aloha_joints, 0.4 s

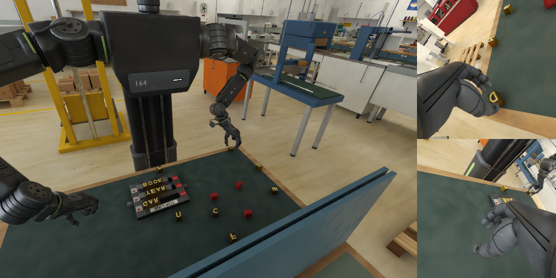R joints 57 74 -108 106 110 -53 -115, 250 -304 929, 0 0 -100, -61 79 0, 37, tips 12 15 104, 20 65 106, 6 64 105, -8 34 55, -18 33 50. L joints -62 67 -35 124 -47 -69 138, 74 353 898, 0 0 -100, -78 -62 0, 30, tips 13 -18 105, 20 -61 106, 5 -60 106, -9 -34 55, -18 -33 50. Torso joints 923. Base. Camera 751 -171 1474, -73 42 -54, 46 88 5
[-1.077, 1.174, -0.613, 2.164, -0.814, -1.210, 2.408, 0.38, 0.013, -0.018, 0.105, 0.020, -0.061, 0.106, 0.005, -0.060, 0.106, -0.009, -0.034, 0.055, -0.018, -0.033, 0.050, 0.991, 1.295, -1.878, 1.850, 1.912, -0.924, -2.013, 0.46, 0.012, 0.015, 0.104, 0.020, 0.065, 0.106, 0.006, 0.064, 0.105, -0.008, 0.034, 0.055, -0.018, 0.033, 0.050, 0.923, 0.000, 0.000, 0.000]

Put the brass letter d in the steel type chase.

[-1.015, 1.141, -0.658, 2.111, -0.808, -1.197, 2.419, 0.08, 0.013, -0.025, 0.105, 0.020, -0.051, 0.106, 0.005, -0.051, 0.106, -0.009, -0.034, 0.055, -0.018, -0.033, 0.050, 0.991, 1.295, -1.878, 1.851, 1.912, -0.924, -2.013, 0.46, 0.012, 0.015, 0.104, 0.020, 0.065, 0.106, 0.006, 0.064, 0.105, -0.008, 0.034, 0.055, -0.018, 0.033, 0.049, 0.923, 0.000, 0.000, 0.000]
